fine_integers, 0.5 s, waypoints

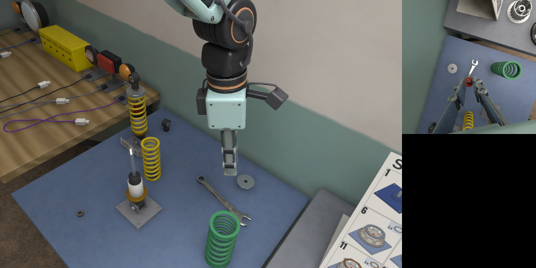R 583 -174 150, 8 -14 -99, -88 -47 -1, 20. Base. Camera 214 -333 569, 63 40 -66, 58 -81 6
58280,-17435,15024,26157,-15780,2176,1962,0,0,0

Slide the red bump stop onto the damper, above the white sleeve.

46501,-4106,24566,26221,-15679,2039,1378,-22,2,0
